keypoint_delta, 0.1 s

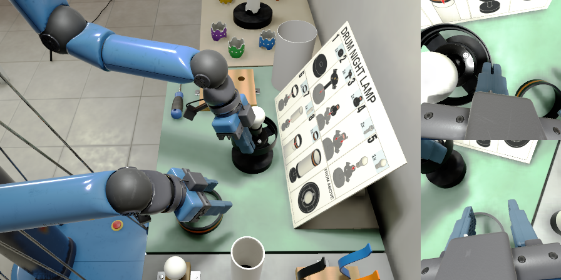R -16 637 355, 62 71 34, 48 -1 -88, 50. L 56 639 485, 36 92 -15, -35 -1 -94, 2. Base. Camera 1554, -4 78 62, 100 5 0

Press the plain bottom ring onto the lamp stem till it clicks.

R500500500 L500501500494500486504501513 B500500500
